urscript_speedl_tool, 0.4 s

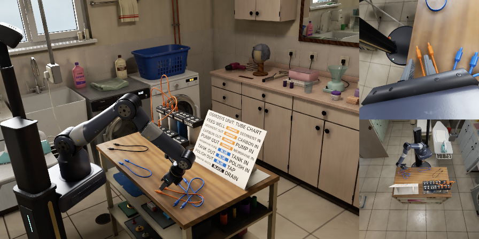R -130 883 1351, -51 79 34, 54 -1 84, 28. Base. Camera 935, -2 37 93, 100 6 0

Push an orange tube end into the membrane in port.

speedl(in_tool([0.008, -0.003, 0.090, 0.02, 0.00, -0.03]), a=5)
rq_move(191)
set_base([0.000, 0.000, 0.000])
